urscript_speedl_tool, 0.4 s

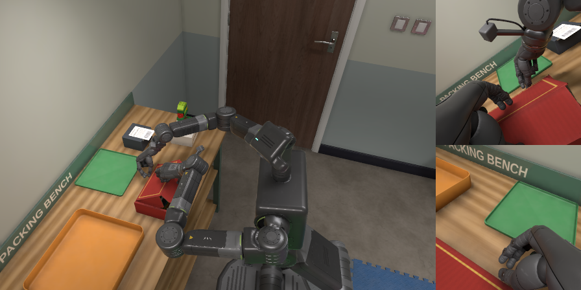R -307 1245 1056, 10 89 -44, -98 17 13, 4, tips 15 37 125, 24 56 126, 6 56 125, -10 41 66, -21 39 60. L -185 1164 965, -16 98 15, 93 19 -30, 63, tips 15 -7 124, 24 -84 126, 6 -84 125, -10 -41 66, -21 -39 59. Base. Camera 1311, 1 70 71, 100 -2 0

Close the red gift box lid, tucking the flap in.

speedl(in_tool([0.000, 0.001, 0.001, 0.00, 0.00, 0.00]), a=5) # right
rq_move(243) # right
set_thumb([0.000, 0.000, 0.000]) # right
set_index([0.000, 0.000, 0.000]) # right
set_middle([0.000, 0.000, 0.000]) # right
set_ring([0.000, 0.000, 0.000]) # right
set_little([0.000, 0.000, 0.000]) # right
speedl(in_tool([-0.003, -0.025, 0.048, -0.19, -0.18, -0.01]), a=5) # left
rq_move(121) # left
set_thumb([-0.003, -0.004, 0.001]) # left
set_index([0.000, 0.000, 0.000]) # left
set_middle([0.000, 0.000, 0.000]) # left
set_ring([0.000, 0.000, 0.000]) # left
set_little([0.000, 0.000, 0.000]) # left
set_base([0.000, 0.000, 0.000])
